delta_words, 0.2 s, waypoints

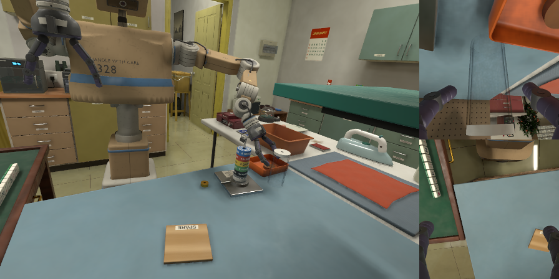R -351 72 527, 0 100 0, 95 0 33, 126, tips 0 -74 146, 0 74 147. L 270 330 718, 53 71 -47, 66 0 75, 78, tips 0 48 146, 0 -47 146. Base. Camera 425, 3 35 94, 100 -8 0

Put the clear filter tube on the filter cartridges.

R right 0 L right 10 down 14 near 11 tipaway 0 open 1t500500500i500500500 B500500500
